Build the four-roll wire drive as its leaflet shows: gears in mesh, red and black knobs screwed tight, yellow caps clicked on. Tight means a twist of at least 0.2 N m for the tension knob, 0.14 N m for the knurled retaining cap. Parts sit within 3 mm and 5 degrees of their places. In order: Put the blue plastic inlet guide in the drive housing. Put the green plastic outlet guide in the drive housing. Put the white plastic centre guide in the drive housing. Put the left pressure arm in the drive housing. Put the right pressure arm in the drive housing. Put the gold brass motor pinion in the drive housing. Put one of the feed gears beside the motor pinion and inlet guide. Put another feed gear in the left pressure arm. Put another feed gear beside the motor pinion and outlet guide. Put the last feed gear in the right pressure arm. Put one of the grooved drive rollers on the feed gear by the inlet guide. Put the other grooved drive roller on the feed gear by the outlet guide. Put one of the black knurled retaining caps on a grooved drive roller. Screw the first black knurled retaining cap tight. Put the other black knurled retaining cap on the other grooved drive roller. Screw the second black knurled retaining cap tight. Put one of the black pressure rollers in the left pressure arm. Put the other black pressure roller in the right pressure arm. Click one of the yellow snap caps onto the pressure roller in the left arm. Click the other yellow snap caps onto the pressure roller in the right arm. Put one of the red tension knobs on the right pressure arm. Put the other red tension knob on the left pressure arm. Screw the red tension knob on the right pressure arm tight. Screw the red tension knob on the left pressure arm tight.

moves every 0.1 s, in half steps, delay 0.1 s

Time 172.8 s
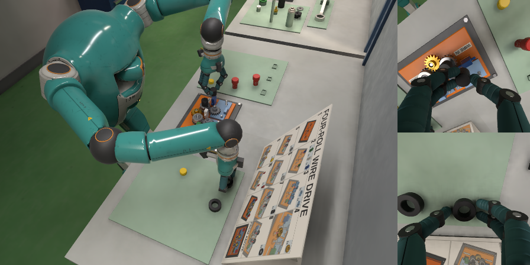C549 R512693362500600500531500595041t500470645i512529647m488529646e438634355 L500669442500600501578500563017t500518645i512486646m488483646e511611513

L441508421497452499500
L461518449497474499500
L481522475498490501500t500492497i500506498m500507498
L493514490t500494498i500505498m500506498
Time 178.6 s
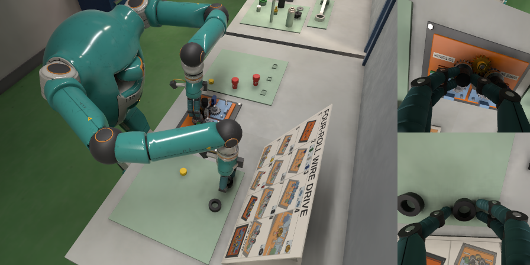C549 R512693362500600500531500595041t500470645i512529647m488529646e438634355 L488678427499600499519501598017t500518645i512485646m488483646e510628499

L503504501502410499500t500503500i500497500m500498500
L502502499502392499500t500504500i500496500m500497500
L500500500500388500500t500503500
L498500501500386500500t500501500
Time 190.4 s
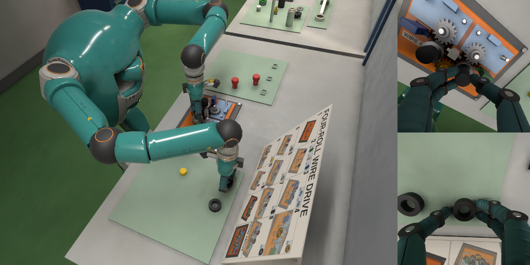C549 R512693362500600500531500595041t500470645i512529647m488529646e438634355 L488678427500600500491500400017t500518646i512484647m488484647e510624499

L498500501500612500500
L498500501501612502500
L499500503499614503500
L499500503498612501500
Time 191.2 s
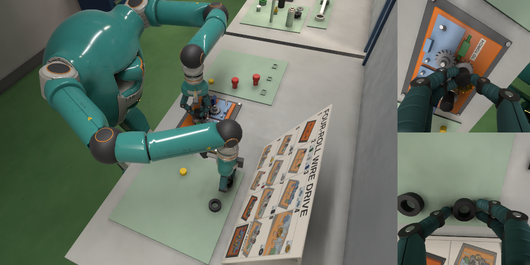C549 R512693362500600500531500595041t500470645i512529647m488529646e438634355 L488678427500600500402500521017t500518646i512484647m488484647e510626499

L501500502501612502500
L501500502501612502500
L501500502499614503500
L501500502498614501500
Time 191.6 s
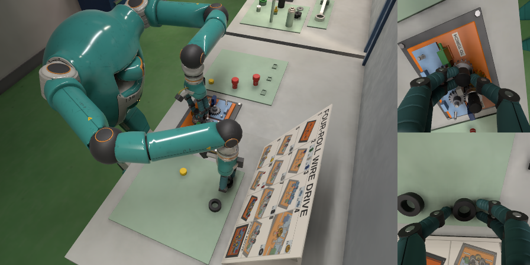C549 R512693362500600500531500595041t500470645i512529647m488529646e438634355 L488678427499600500451500587017t500518646i512484647m488484647e510628499

L501500502498612501500
L503500501500604500500
L503500501500566500500
L501500502500524500500
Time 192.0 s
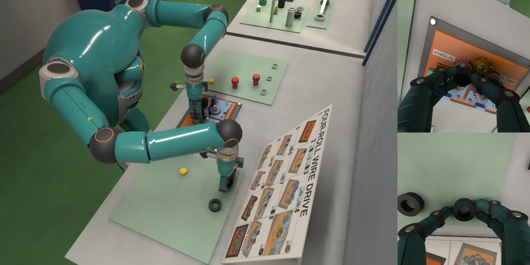C549 R512693362500600500531500595041t500470645i512529647m488529646e438634355 L488678427500600500519500598017t500518646i512484647m488484647e510629499

hold
hold
L500500500500496500500t500492497i500507497m500506498
L500500500500488500500t500497499i500502499m500502499
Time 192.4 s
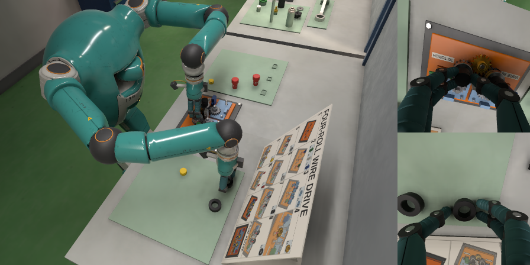C549 R512693362500600500531500595041t500470645i512529647m488529646e438634355 L488678427500600500520500598017t500518646i512484647m488484647e510629499

L500500500502450499500t500501500i500499500m500499500
L500500500502410499500t500502500i500498500m500498500
L500500500502392499500t500503500i500497500m500497500
L498500501500388500500t500504500i500496500m500497500
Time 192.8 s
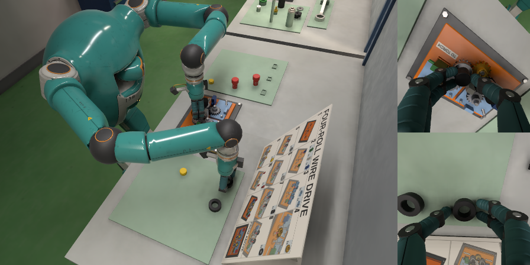C549 R512693362500600500531500595041t500470645i512529647m488529646e438634355 L488679427499600500465499594022t500520646i512481647m488481647e510628499

L497500499499386498500
L499500498499388498500t500501500i500497500e500488500
L499500498500388500500i500499500
L500500500502388499500
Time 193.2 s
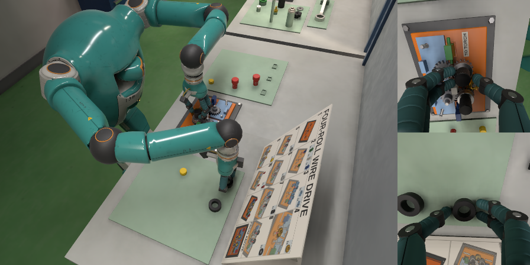C549 R512693362500600500531500595041t500470645i512529647m488529646e438634355 L488679427500600500403500525027t500523646i512478647m488479647e510627499

L499500498502388499500
L499500498500388500500
L499500498500386500500
L502500499500388500500
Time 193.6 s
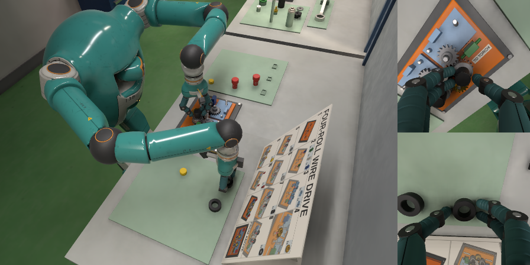C549 R512693362500600500531500595041t500470645i512529647m488529646e438634355 L488679427499600500412499453027t500523646i512478647m488479647e510626499

L502500499501390497500
L502500499502388499500
L502500499502386499500
L502500499502386499500
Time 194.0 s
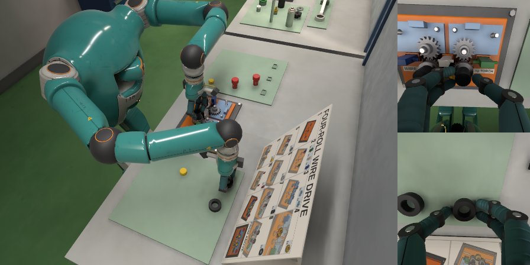C549 R512693362500600500531500595041t500470645i512529647m488529646e438634355 L488679427499600500476500403027t500523646i512478647m488479647e510625499

L500500500499386498500
L500500500499388498500e499486503
L503500501500390500500
L503498501502388499500
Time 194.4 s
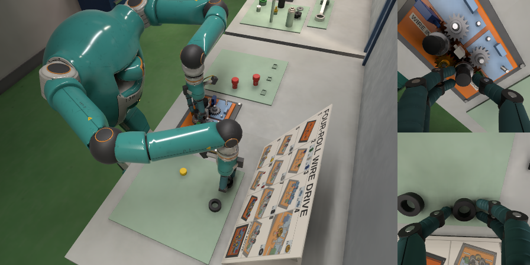C549 R512693362500600500531500595041t500470645i512529647m488529646e438633355 L489679427500600500557500418027t500523646i512478647m488479647e510622499

L501500502502388499500
L500500500500388500500
L500500500500388500500
L501500502502388499500
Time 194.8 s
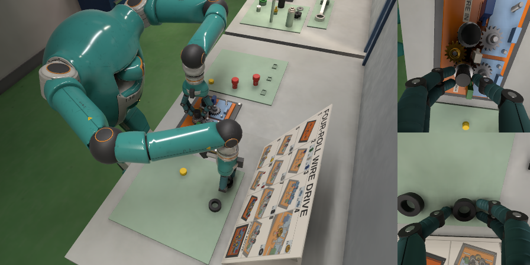C549 R512693362500600500531500595041t500470645i512528647m488529646e438633355 L489678427500600500600500498027t500523646i512478647m488479647e509621499

L501500502502386499500
L500500500500388500500
L498500501500388500500
L498500501500396500500e498484501
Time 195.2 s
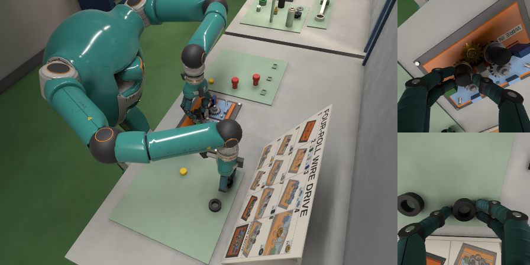C549 R512693362500600500531500595041t500470645i512528647m488529646e438633355 L489679427499600500575501567027t500523646i512478647m488479647e509619499

L500500500500434500500
hold
hold
hold
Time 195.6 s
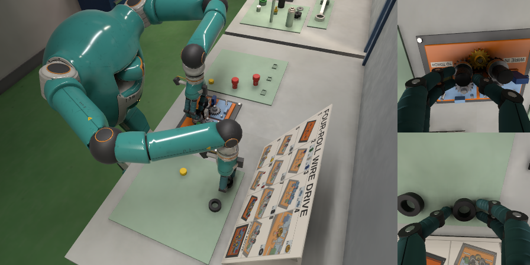C549 R512693362500600500531500595041t500470645i512528647m488529646e438634355 L489679427499600500552501585027t500523646i512478647m488479647e509618500

L500500500500502500500t500494500i500506500m500506500
L500500500500510500500
L500500500500550500500t500494500i500506500m500506500
L500500500500590500500t500500499i500507499m500501499
L500500500500608500500t500495498i500504498m500504498
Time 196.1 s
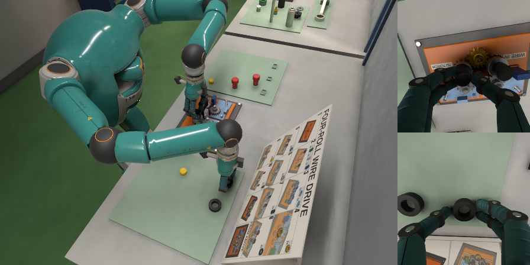C549 R512693362500600500531500595041t500470645i512529647m488529646e438634355 L489679427499600500572501569019t500519646i512482648m488483647e509619500

L501500497500612500500t500490496i500506497m500507497
L501500497498612501500t500487495i500508497m500509497
L499500498498612501500
L499500498500612500500
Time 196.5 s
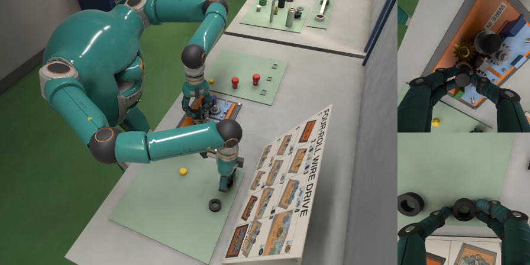C549 R512693362500600500531500595041t500470645i512529647m488529646e438634355 L489679427499600500598501483017t500518645i512484647m488484646e510621499

L499500498500614500500
L497500499498614501500
L497500499498614501500
L497500499500612500500
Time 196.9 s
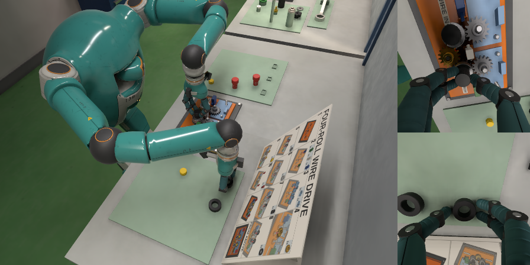C549 R512693362500600500531500595041t500470645i512529647m488529646e438634355 L489679427500600500552500414017t500518645i512484647m488484646e510623499

L498500501500612500500
L498500501501612502500
L498500501501614502500
L498500501498612501500
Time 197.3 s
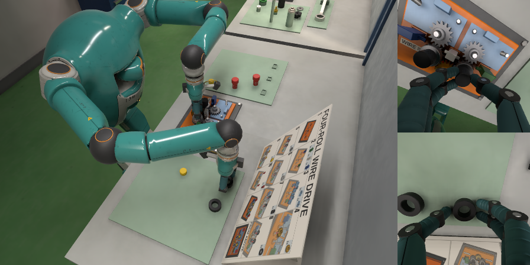C549 R512693362500600500531500595041t500470645i512529647m488529646e438634355 L488679426499600501480500402017t500518645i512484647m488484646e510625498

L499500503498612501500
L499500503498612501500
L499500503500612500500
L499500503500614500500
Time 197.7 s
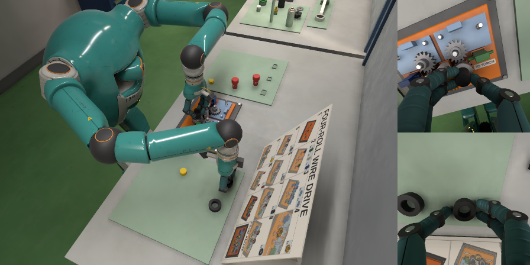C549 R512693362500600500531500595041t500470645i512529647m488529646e438634355 L488679427500600500409500459017t500518645i512484647m488484646e510626499

L499500503501614502500
L499500503501612502500
L501500502498612501500
L502500504498612501500
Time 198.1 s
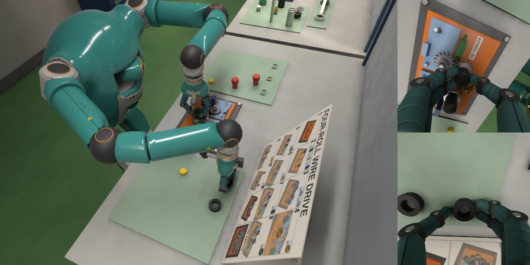C549 R512693362500600500531500595041t500470645i512529647m488529646e438634355 L488679427500600500405500531017t500518645i512484647m488484646e510628499

L502500504501612502500
L501500502501614502500e500496500
L503500501500614500500
L503500501498612501500
